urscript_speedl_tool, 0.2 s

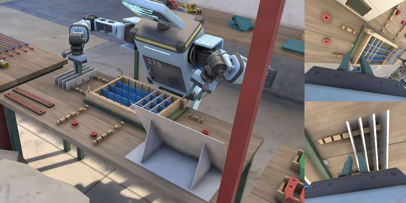R -396 892 1800, 0 100 0, -81 0 58, 18. L 231 751 1335, -35 90 25, -83 -43 35, 30. Base. Camera 960, 3 51 86, 100 -5 0

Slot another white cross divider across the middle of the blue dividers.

speedl(in_tool([0.000, -0.003, 0.015, 0.00, 0.00, 0.00]), a=5) # right
rq_move(213) # right
speedl(in_tool([0.000, 0.000, 0.000, 0.00, 0.00, 0.00]), a=5) # left
rq_move(185) # left
set_base([0.000, 0.000, 0.00])
